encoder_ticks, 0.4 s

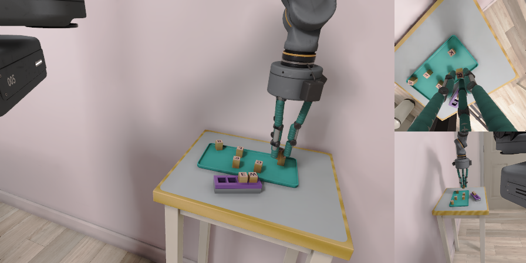R joints -25 30 60 79 -11 47 103, 647 23 76, 1 1 -100, 85 -53 0, 23. Torso joints 836. Base. Camera 311 -416 361, 26 86 -43, 96 -27 4
1769,2393,2731,2952,1919,2581,3221,23,836,0,0,2048

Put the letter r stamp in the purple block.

1637,2611,2621,3232,1965,2390,3536,12,836,0,0,2048
